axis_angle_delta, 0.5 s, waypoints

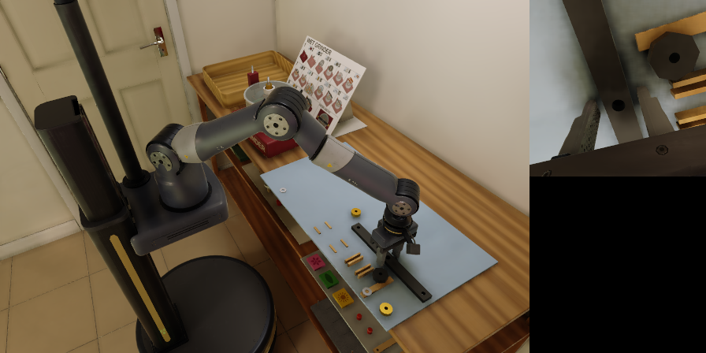R 475 -453 21, 0 0 -100, -100 0 0, 43. Base. Camera -44 -858 841, 31 70 -65, 89 -46 -7

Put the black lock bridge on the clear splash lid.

position: 0.0 0.0 0.0; rotation: -0.75 -0.34 0.57 0.2; gripper: 0.0
base: 0.0 0.0 0.0
